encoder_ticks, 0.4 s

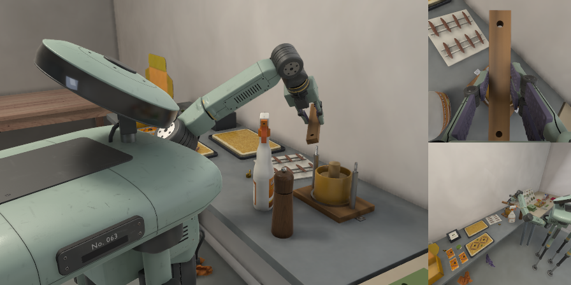R joints -51 116 56 86 94 95 -70, 818 28 280, 65 5 -76, 40 -87 29, 31. Torso joints 618. Base. Camera -223 -600 621, 66 67 -33, 70 -71 -3
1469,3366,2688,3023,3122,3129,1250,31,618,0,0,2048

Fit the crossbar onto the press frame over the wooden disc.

1575,3400,2790,2964,3111,3209,969,16,618,0,0,2048
